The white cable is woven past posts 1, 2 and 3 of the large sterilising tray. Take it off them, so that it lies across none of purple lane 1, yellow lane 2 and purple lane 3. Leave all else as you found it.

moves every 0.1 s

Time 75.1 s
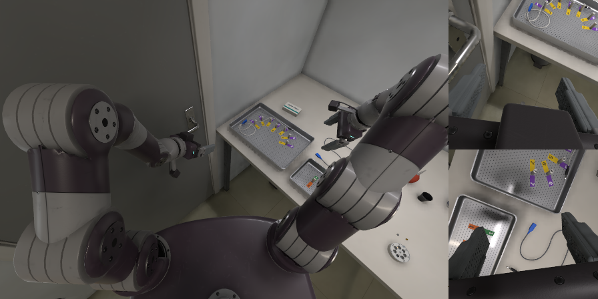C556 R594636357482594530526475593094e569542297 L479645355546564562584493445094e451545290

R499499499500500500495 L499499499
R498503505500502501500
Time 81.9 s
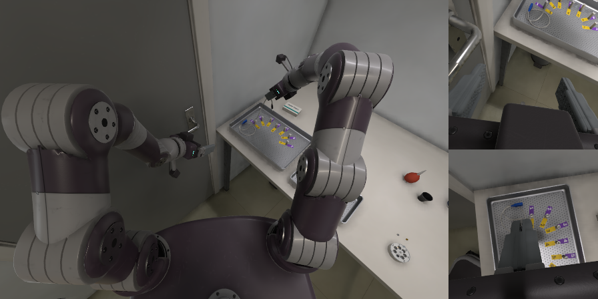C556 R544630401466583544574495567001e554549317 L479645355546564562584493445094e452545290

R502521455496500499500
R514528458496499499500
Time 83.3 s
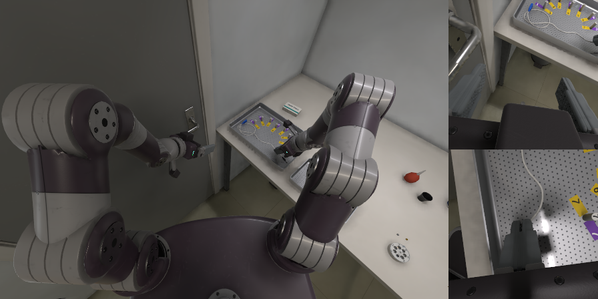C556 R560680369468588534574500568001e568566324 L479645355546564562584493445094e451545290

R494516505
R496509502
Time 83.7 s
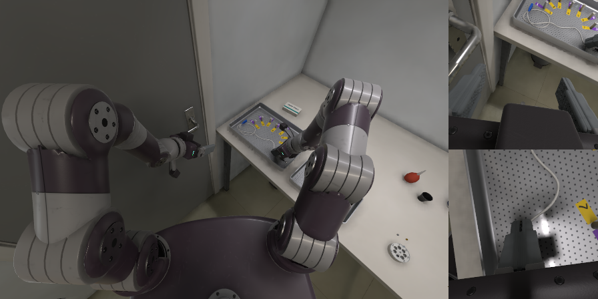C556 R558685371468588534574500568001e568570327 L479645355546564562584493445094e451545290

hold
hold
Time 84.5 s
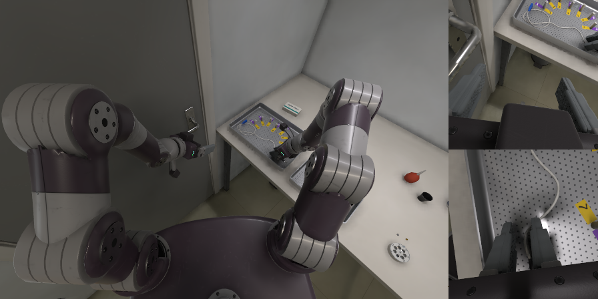C556 R558684371468588535574500568022e568570326 L479645355546564562584493445094e451545290

R500495499
R499487499
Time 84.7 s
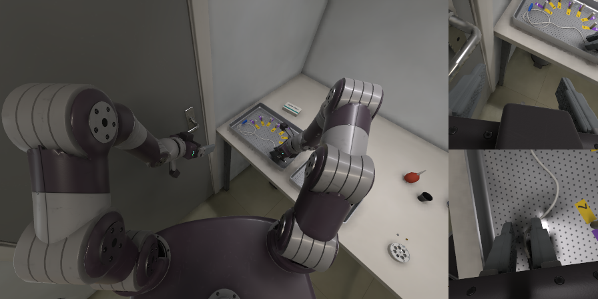C556 R558684371468588535574500568022e568569326 L479645355546564562584493445094e451545290

R500477499500500500505
R501466500
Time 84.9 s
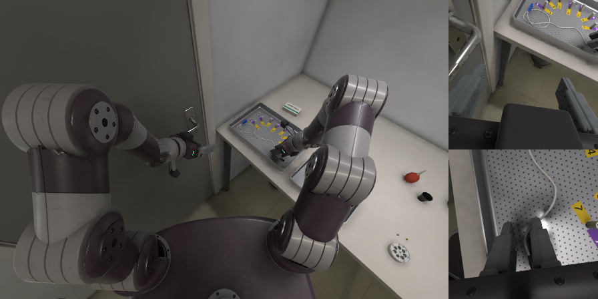C556 R558679371468588535574500568027e567565324 L479645355546564562584493445094e451545290

R504460500500500500524
R508457501
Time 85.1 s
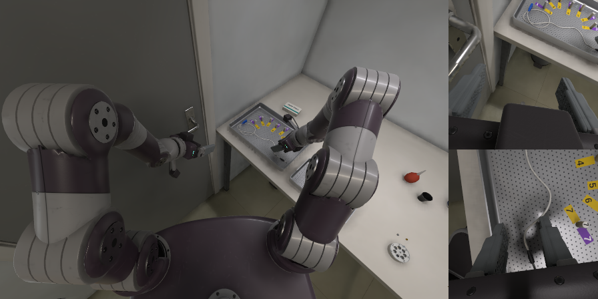C556 R559670371468588535574500567051e566559320 L479645355546564562584493445094e451545290

R511458502500500500520
R512461502
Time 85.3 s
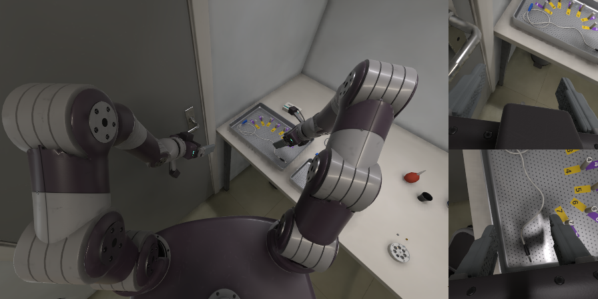C556 R562661371468588536574499567071e565553316 L479645355546564562584493445094e451545290

R511466502499500500509
R508475501
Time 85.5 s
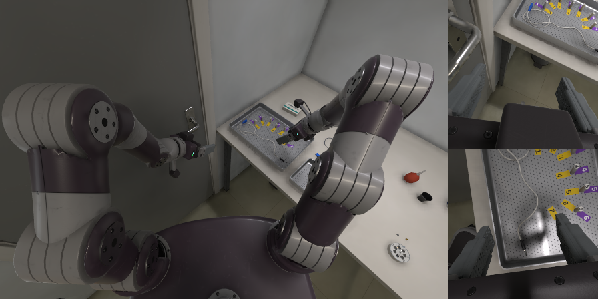C556 R564653372469588535574500567080e565549312 L479645355546564562584493445094e451545290

R504485500
R501493500
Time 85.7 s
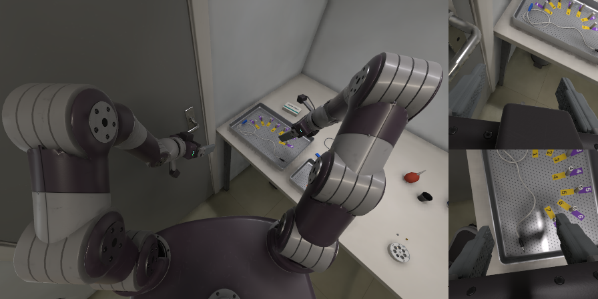C556 R565650372469588535574500567080e565548310 L479645355546564562584493445094e451545290

hold
R500499499
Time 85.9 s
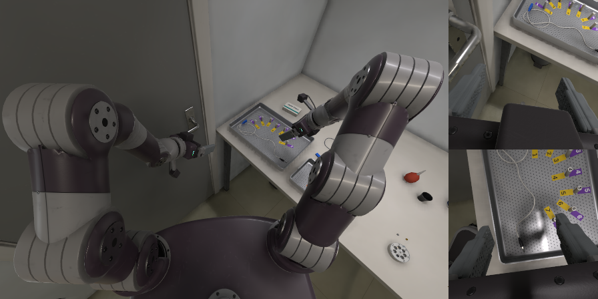C556 R565649372468588535574500567080e565548310 L479645355546564562584493445094e451545290

hold
hold
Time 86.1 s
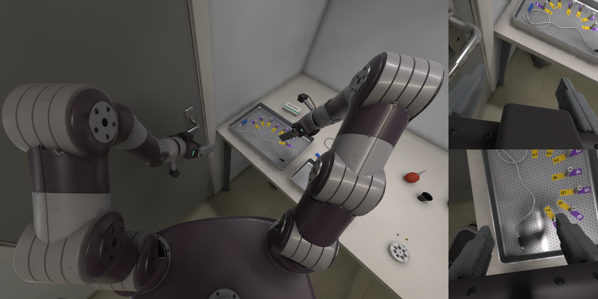C556 R565649372468588535574500567080e565548310 L479645355546564562584493445094e451545290

hold
hold
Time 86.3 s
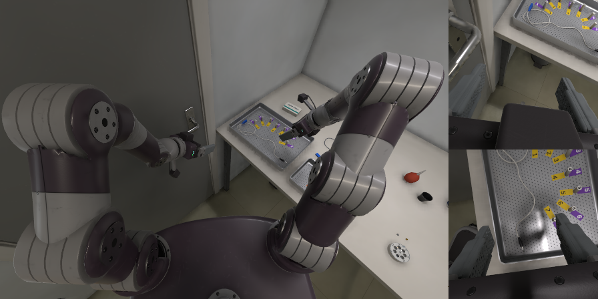C556 R565649372468588535574500567080e565548310 L479645355546564562584493445094e451545290

hold
hold
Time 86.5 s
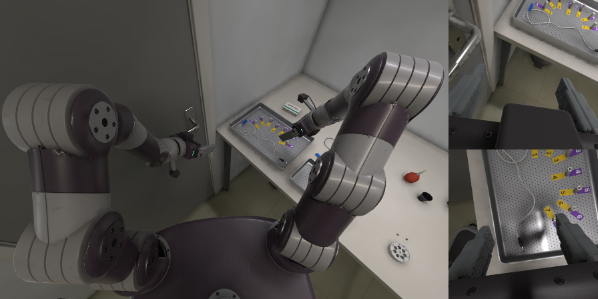C556 R565649372468588535574500567080e565548310 L479645355546564562584493445094e451545290

hold
hold
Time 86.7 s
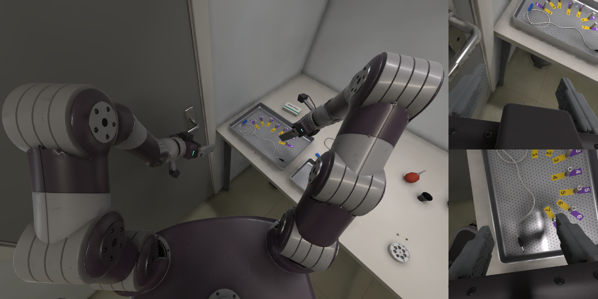C556 R565649372468588535574500567080e565548310 L479645355546564562584493445094e451545290

hold
hold
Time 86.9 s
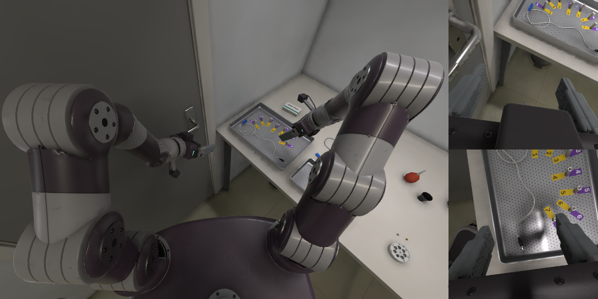C556 R565649372468588535574500567080e565548310 L479645355546564562584493445094e451545290

hold
hold
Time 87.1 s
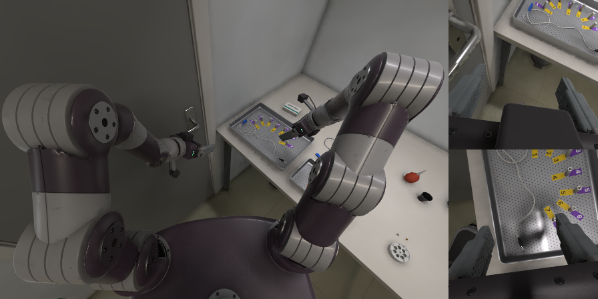C556 R565649372468588535574500567080e565548310 L479645355546564562584493445094e451545290

hold
hold
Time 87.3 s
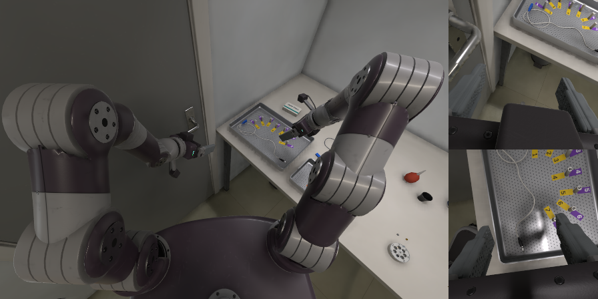C556 R565649372468588535574500567080e565548310 L479645355546564562584493445094e451545290

hold
hold
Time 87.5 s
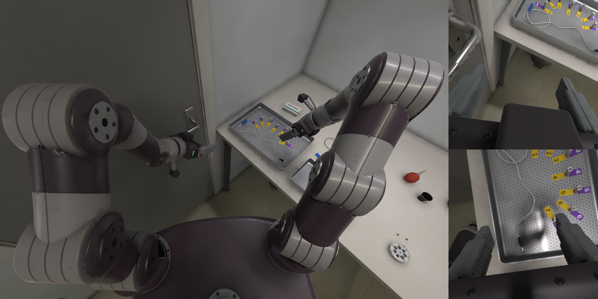C556 R565649372468588535574500567080e565548310 L479645355546564562584493445094e451545290

hold
hold
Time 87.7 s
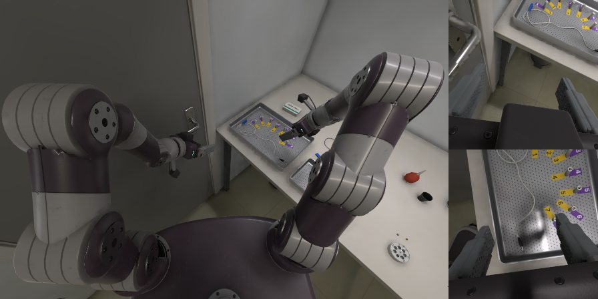C556 R565649372468588535574500567080e565548310 L479645355546564562584493445094e451545290

hold
hold
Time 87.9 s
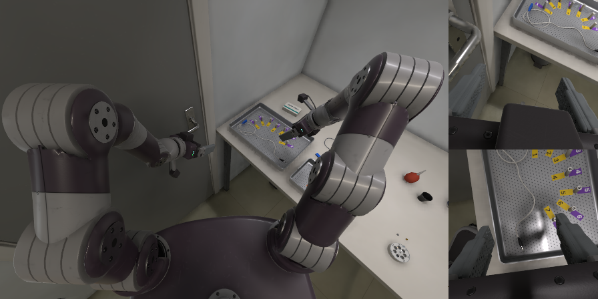C556 R565649372468588535574500567080e565548310 L479645355546564562584493445094e451545290

done
